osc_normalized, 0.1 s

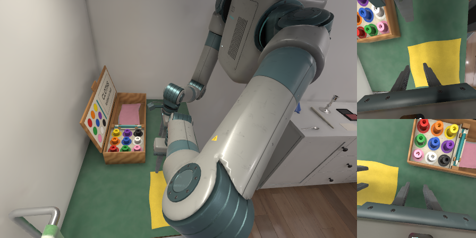R 360 53 909, 13 1 -99, 5 -100 -1, 46. L 361 229 910, 14 0 -99, -99 0 -14, 46. Camera 429 639 1546, -17 -74 -65, -98 13 12

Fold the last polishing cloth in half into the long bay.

[-0.018, 0.038, -0.006, -0.007, 0.009, 0.104, 0.28, -0.018, 0.039, -0.004, 0.000, 0.008, -0.001, 0.27]
